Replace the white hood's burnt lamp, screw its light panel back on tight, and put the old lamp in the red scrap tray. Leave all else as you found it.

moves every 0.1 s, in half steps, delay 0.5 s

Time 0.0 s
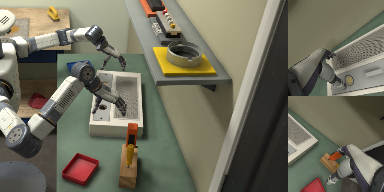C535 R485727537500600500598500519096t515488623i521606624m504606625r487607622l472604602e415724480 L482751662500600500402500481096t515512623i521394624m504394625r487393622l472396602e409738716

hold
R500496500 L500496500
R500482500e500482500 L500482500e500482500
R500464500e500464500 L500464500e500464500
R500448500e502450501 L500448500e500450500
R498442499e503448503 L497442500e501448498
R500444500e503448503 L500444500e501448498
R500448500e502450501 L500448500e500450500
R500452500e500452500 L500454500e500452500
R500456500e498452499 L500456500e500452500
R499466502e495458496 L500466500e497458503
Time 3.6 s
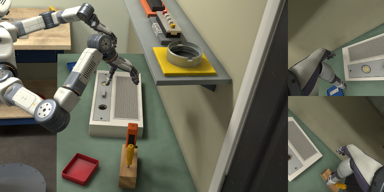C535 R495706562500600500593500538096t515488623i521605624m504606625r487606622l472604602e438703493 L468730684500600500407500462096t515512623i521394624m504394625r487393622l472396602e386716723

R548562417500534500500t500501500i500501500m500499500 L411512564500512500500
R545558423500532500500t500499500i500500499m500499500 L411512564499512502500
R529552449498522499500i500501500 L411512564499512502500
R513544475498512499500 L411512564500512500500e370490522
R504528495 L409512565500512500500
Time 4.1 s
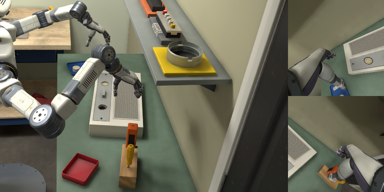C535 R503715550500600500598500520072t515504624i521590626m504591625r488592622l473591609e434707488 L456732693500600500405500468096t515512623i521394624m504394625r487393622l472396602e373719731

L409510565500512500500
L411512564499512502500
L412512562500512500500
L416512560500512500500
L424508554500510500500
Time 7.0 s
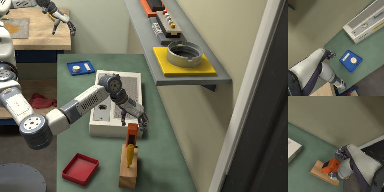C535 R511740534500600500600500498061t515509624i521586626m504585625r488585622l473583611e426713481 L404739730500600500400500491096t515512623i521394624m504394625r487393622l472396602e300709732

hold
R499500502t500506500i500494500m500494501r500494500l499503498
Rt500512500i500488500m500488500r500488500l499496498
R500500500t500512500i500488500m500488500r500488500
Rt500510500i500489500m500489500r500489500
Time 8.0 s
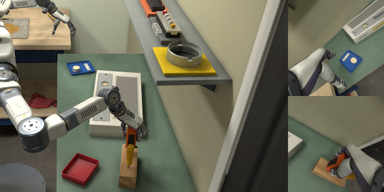C535 R511755534500600500600500498039t515519625i521573626m504573626r488573622l472578610e424715480 L404739730500600500400500491096t515512623i521394624m504394625r487393622l472396602e300709732

Rm501486496
Rr501494499l500497500
hold
hold
hold
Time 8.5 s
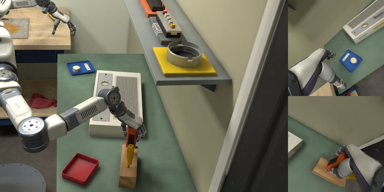C535 R511755534500600500600500498035t517523624i520574625m504573625r487572622l472572609e424715480 L404739730500600500400500491096t515512623i521394624m504394625r487393622l472396602e300709732

Rt500539484
R502498501
hold
Rt499538484i501475493
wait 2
R500482500t500538485i499478493m500488496
R500464500
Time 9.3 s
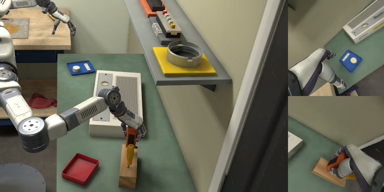C535 R511755534500600500600500498035t517523624i520574625m504573625r487572622l472568609e424715480 L404739730500600500400500491096t515512623i521394624m504394625r487393622l472396602e300709732

R500438500
R499420502
R499408502
R496410505500500500500
R485422521500496500500t502538486i499479494m501489497
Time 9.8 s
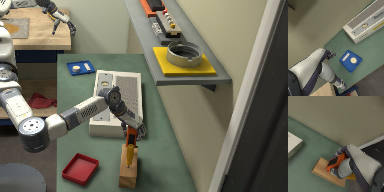C535 R511753534500600500600500498036t515522624i521572625m504573625r487573622l472568609e425715480 L404739730500600500400500491096t515512623i521394624m504394625r487393622l472396602e300709732

R469438544500492500500
R453462570500486500500e513484513
R440482588500482500500
R435496594500482500500t502537486
R434498596500482500500
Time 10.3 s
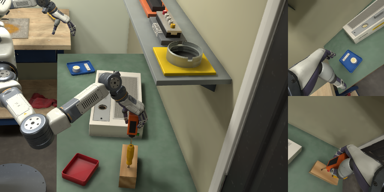C535 R511735535500600500600500498036t514522624i521572625m504573625r487573622l472568609e427713482 L404739730500600500400500491096t515512623i521394624m504394625r487393622l472396602e300709732

R434500596499482502500
R434500596499480502500
R432500597502480501500
R434498596502482501500
R437498591500482500500
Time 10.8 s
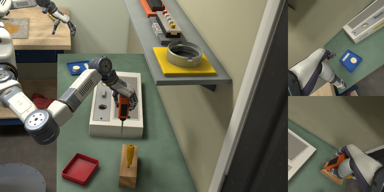C535 R499728553500600500599499511036t515522624i520572625m504573625r487572622l472568609e431710485 L404739730500600500400500491096t515512623i521394624m504394625r487393622l472396602e300710732

R441498584500484500500
R454498565500486500500
R469498544500490500500e520488527
R485498521
R494498508 L498500499
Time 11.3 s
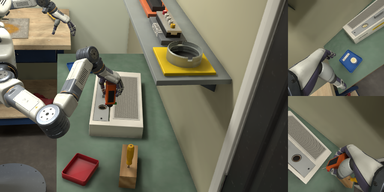C535 R484729574500600500597500525036t515522624i520572625m504573625r487572622l472568609e438709492 L404739730500600500400500491096t515512623i521394624m504394625r487393622l472396602e300710732

hold
hold
hold
R499512502499500502500
R497526503
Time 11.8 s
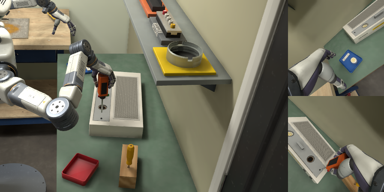C535 R474729588500600500594500534036t515522624i520572625m504573625r487572622l472568609e445707500 L404739730500600500400500491096t515512623i521394624m504394625r487393622l472396602e300710732

R497534503
R500530503497500500500
R502522501
R499516502
R498512499
R498510499
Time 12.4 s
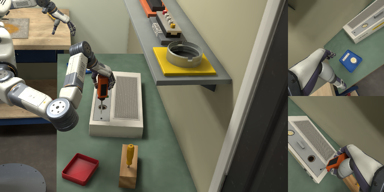C535 R474732589499600499594501534036t515522624i520572625m504573625r487572622l472568609e445707501 L404739730500600500400500491096t515512623i521394624m504394625r487393622l472396602e300710732

R500514500
R500522500
R500522500
Rt503538485r501493498
Rt504539485i500478494m500488497r500494499
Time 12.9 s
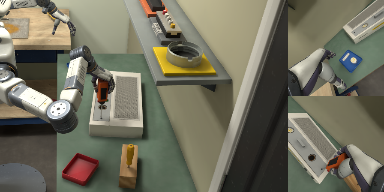C535 R474737589500600498594501534036t515522624i520572625m504573625r487573622l472568609e445710500 L404739730500600500400500491096t515512623i521394624m504394625r487393622l472396602e300710732

hold
Rt503540484
hold
hold
hold
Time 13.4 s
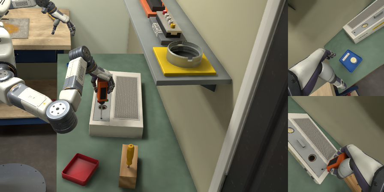C535 R473737589501600499594500534035t516522624i520573625m504572625r488572621l472568609e445710500 L403739730501600500400501491096t515512623i521394624m504394625r487393622l472396602e299710732

Rt502538485r501495499
hold
hold
hold
R503522497
